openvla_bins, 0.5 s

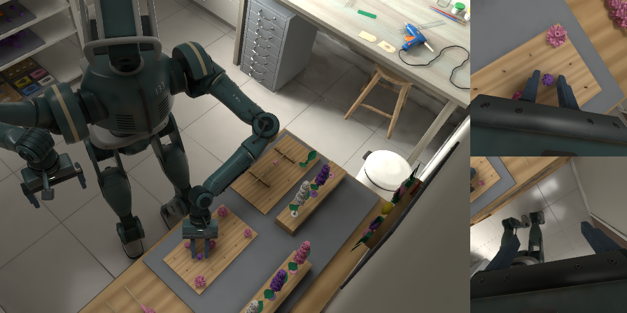R -453 95 1096, -8 57 81, -85 38 -35, 110. L -115 318 1381, -4 92 39, -100 -1 -10, 31. Base. Camera 1369, 8 -57 -82

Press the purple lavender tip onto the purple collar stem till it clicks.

128 128 128 128 128 128 255 127 133 135 128 128 128 60 128 128 128
